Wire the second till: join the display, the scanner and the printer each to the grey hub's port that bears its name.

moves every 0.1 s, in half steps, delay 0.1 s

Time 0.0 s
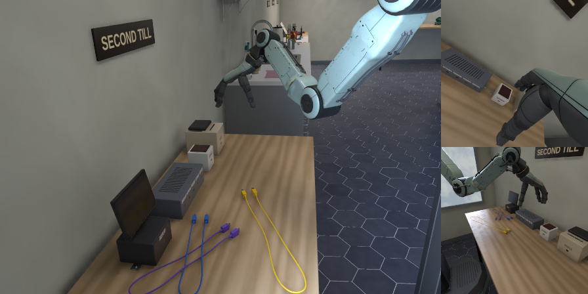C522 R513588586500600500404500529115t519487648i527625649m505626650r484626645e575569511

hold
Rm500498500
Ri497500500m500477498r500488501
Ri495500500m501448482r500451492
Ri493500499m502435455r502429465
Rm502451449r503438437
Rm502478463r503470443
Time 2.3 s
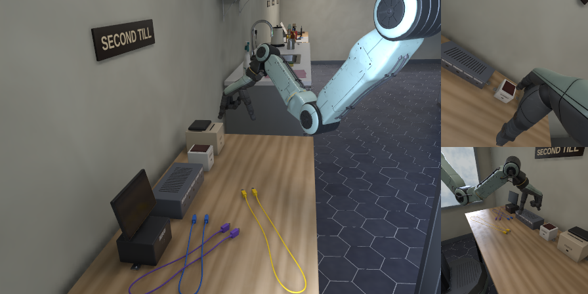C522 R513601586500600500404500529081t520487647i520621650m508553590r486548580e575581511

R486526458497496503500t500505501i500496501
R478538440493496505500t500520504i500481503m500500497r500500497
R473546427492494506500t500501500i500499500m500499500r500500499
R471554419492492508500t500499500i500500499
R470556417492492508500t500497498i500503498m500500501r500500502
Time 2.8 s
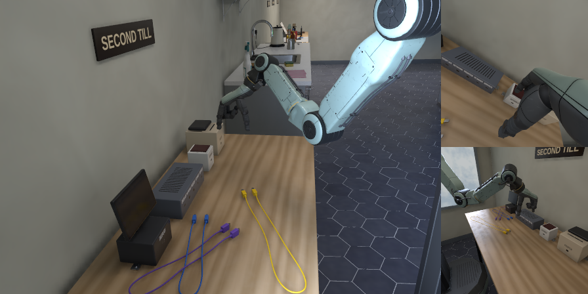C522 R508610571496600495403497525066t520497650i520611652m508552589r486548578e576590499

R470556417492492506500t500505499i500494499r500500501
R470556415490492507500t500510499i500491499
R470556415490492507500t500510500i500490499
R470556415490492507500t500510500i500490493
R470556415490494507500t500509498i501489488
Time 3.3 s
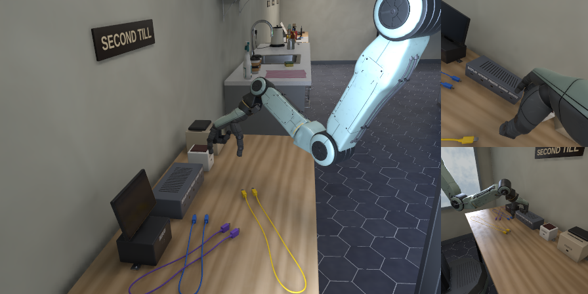C522 R499626547491599486402493518055t520504649i520603649m508553589r486548580e579598483

R470556417490494507500t500510491i502490483
R470556417490492507500t501511485i502491487
R469556418492492506500t502510482i502491492
R469554418492492506500t502508488i502490498
R472552421490494507500t501508494i501490500
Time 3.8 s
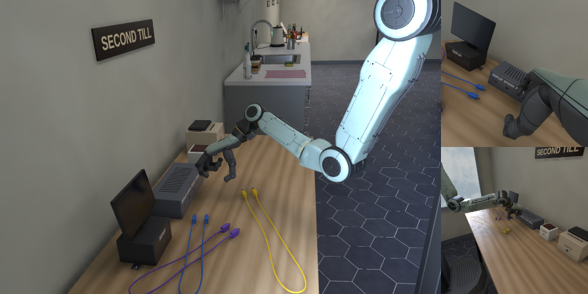C522 R490642523487596477401490512029t522521632i522586631m508553589r486548580e583602471

R476544434492496506500t500510498i500495500
R483532451493496505500i500495500
R489520470t500506500
R494514481498498501500t500506500
Rt501502499i501494498m500500499r500500499
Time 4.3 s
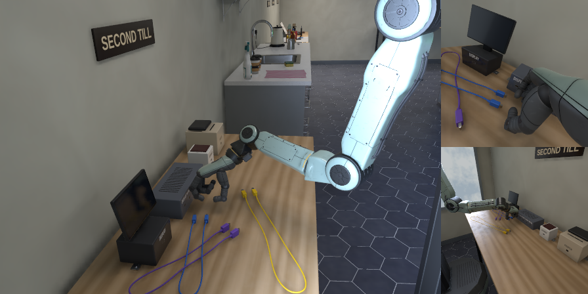C522 R485651508485594471401487508013t522533629i523577631m508553589r486548580e584604466

Rt501510495i502486493m500500496r500500497
Rt500499500i500499500m500500501r501500500
Rt499501501i499504502m500500502r500500501
hold
Rt500500501
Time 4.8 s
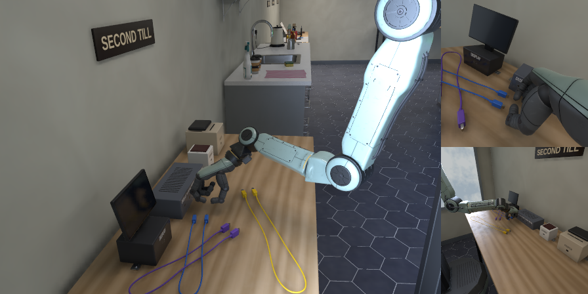C522 R485651507485594470401487508007t522537628i524574630m508552589r487548579e584604466

R498500496
R497500484500498500500
R497504468
R496512456500496500500
R496522451
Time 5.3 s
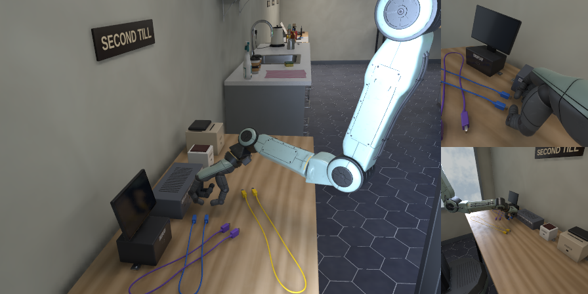C522 R484652503485594470401487507008t522537629i524575631m508553590r486548580e586604463

R497528468
R498528490
R500522500
R501516502t500502500i500498500
R500508500t500506500i501495500
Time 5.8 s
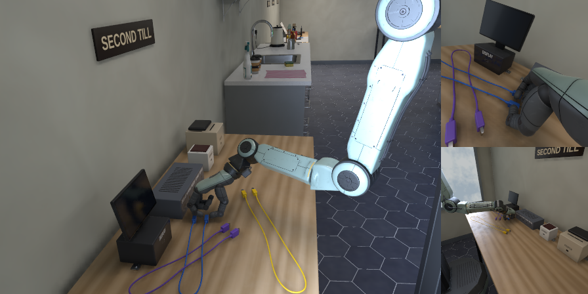C522 R483659497486594470401487506008t522537629i524575631m508553590r486548580e587605462

Rt500505500
R500500500i501495500
Rt500502500i500495500
Rt500502500i499500500
Rt500503498i500495497m500500499
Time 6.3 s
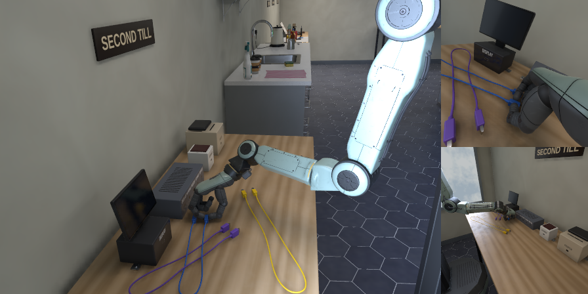C522 R483659497485594470401486506000t522542629i524569631m508553590r486548580e587605462

Rt502513492i503486491m500500496r500500497
Rt503522486i505478485r500500496
Rt504525484i506477484m500500496
R501498502500498500500t504527483i506475483m500500496r500500497
R503486507500492500500m500500496r500500497
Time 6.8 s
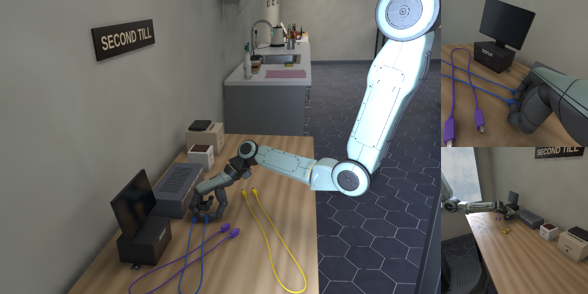C522 R484659497486594470401487505000t522542629i524568630m508553585r486548576e587605462

R504476520500486500500m500500496r500500497
R508482538500474500500m500500496r500501497
R513496551498464501500m500500496r500501497
R515500559498460501500
R516500561500460500500m500501497r500501497
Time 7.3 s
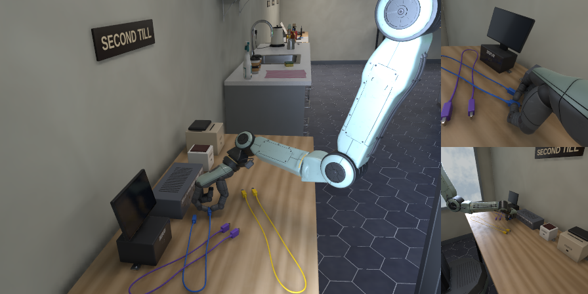C522 R486656506492594467403486483000t522542629i524568631m508553579r486549571e577600475

R517498558501460497500
R514498553501462497500
R511504545500468500500m500501499r500501498
R511510535500476500500
R506514519501486497500
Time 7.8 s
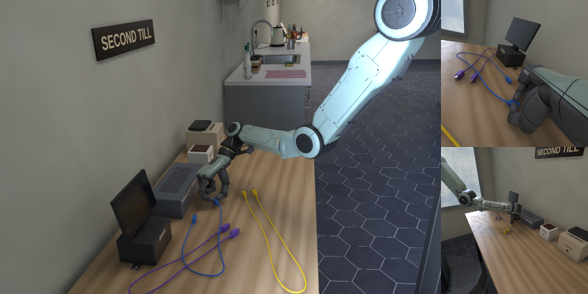C522 R491657521503594466414485451000t522542629i524568631m508554576r486551568e564587496

R502514504t503521487i504481488
R499508498t501508496i501493496
Rt500499500i500501500r500500501
hold
Rt500498500i500501500
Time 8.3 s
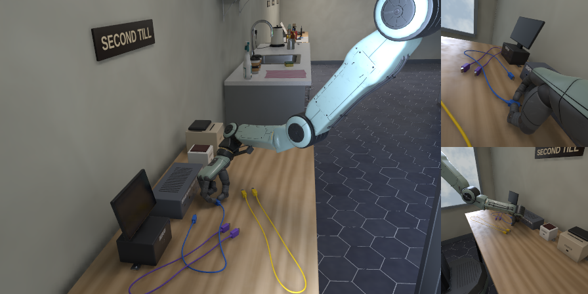C522 R491659522506594467416487447000t522542629i524569631m508555576r486551568e562585498

Rt500498500i500501500
Rt500496500i500503500
Rt500494500i499507499m500499504r500499503
Rt500496500m500499507r500499506
Rt500499500i499503500m500500507r500499506
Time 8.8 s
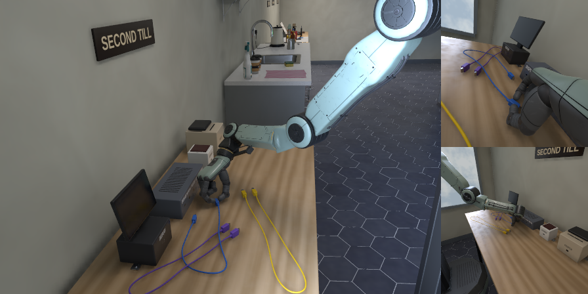C522 R491659522506594467416487447008t522537629i524574630m508554578r486551570e562585498

R500496500m500500507r500499507
R500478500500504500500m500499506r500499506
R502462499500510500500m500499506r500499505
R504472498499528498500t500501500i500499500m500500502
R505488496497546499500m500500502
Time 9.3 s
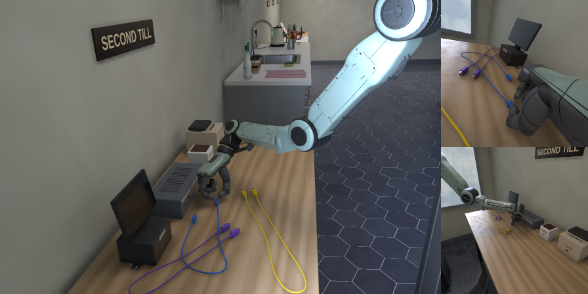C522 R491654522504594467413487453008t522537629i523576631m508553588r486549579e567590493

R506496493497556499500t501501499i501498499
R507498495497560497500t501504498i501495498m500500499r500500498
R507500495497560497500t500502500i500499500m500500501r500499500
R506500493497560497500t500502499i500497499m500500499r500500499
R508500492497562499500t500498501i500501501m500500501r500500501
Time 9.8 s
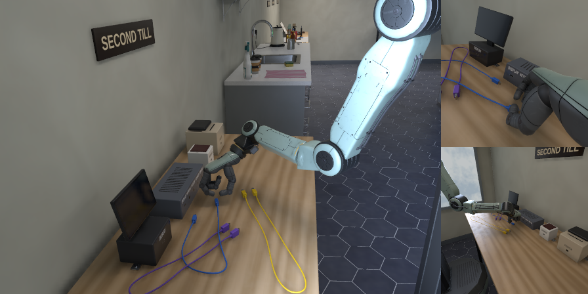C522 R492653521488593466401489506004t522540628i524572630m508553589r486548579e583602473

R508500492497562499500
R506500493497558499500t500502499i500497499m500500499r500500499
R503500492497556499500t500501500i500499500m500500501r500500501
R504500494496554502500t500502500r500500501
R504500494498550501500t500504499i500497499m500500499r500500499
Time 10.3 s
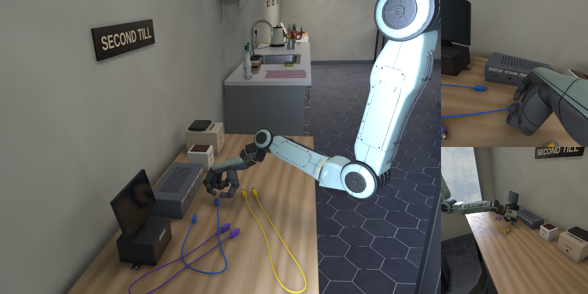C522 R493652519472593475420492559003t522540628i524571630m508552589r486548579e596606455

R504502494497546499500t500502501i500500501m499500500r501500500
R504500494498544501500t500502499i500498499m500500499r500500499
R504500494498542501500t500499501i500501501m500500501r500500501
R503500492496542502500
R501500493496542502500t500501500i500498500m500500499r500500499
